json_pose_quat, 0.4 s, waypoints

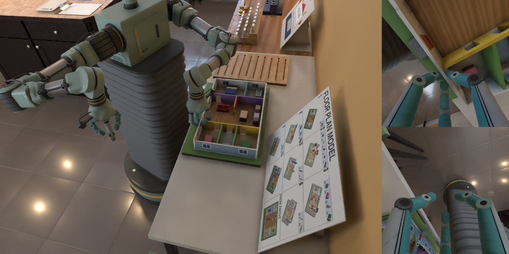R 280 -433 209, 0 0 -100, -91 42 1, 44, tips 0 -30 147, 26 15 147, -26 15 147. L 440 -107 77, 2 -1 -100, 93 38 1, 1, tips 0 10 145, 5 -5 144, -6 -6 143. Base. Camera 1002 -786 928, -48 53 -70, 79 61 -8
{"right": {"position": [0.280, -0.433, 0.209], "rotation": [0.001, 0.539, -0.842, -0.003], "gripper": 0.044, "thumb": [0.000, -0.030, 0.147], "index": [0.026, 0.015, 0.147], "middle": [-0.026, 0.015, 0.147]}, "left": {"position": [0.440, -0.107, 0.077], "rotation": [0.011, 0.558, 0.830, 0.002], "gripper": 0.001, "thumb": [0.000, 0.010, 0.145], "index": [0.005, -0.005, 0.144], "middle": [-0.006, -0.006, 0.143]}, "base": [0.000, 0.000, 0.000]}

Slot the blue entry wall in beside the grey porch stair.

{"right": {"position": [0.280, -0.433, 0.210], "rotation": [0.001, 0.539, -0.842, -0.002], "index": [0.025, 0.015, 0.147]}, "left": {"position": [0.440, -0.108, 0.072], "rotation": [0.003, 0.558, 0.830, 0.007], "gripper": 0.004, "thumb": [0.000, 0.013, 0.146], "index": [0.007, -0.007, 0.144], "middle": [-0.008, -0.007, 0.143]}}
